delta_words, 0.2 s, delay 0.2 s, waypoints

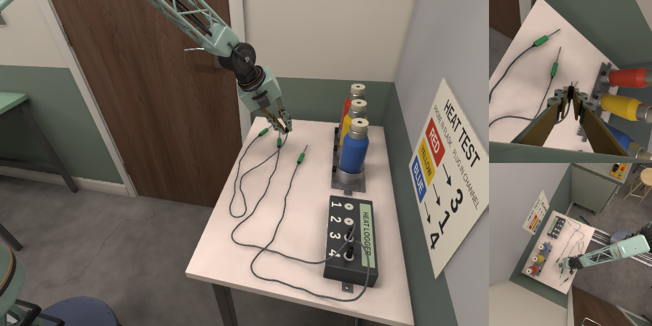R 106 593 907, 45 87 21, 89 -46 2, 14. Camera 731, -5 64 77, 100 7 0

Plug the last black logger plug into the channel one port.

R right 30 up 30 near 90 tipnear 15 ccw 13 tipright 7 close 14
